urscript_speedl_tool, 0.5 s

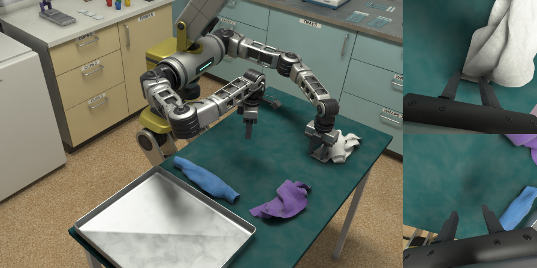R 174 861 1121, -1 100 0, -12 0 -99, 49. L 446 986 1144, 0 100 0, 76 0 -65, 39. Base. Camera 1003, 0 62 79, 100 -1 0

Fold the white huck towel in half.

speedl(in_tool([0.000, 0.000, 0.000, 0.00, 0.00, 0.00]), a=5) # right
rq_move(141) # right
speedl(in_tool([0.001, 0.000, 0.008, 0.00, 0.00, 0.00]), a=5) # left
rq_move(173) # left
set_base([0.000, 0.000, 0.000])
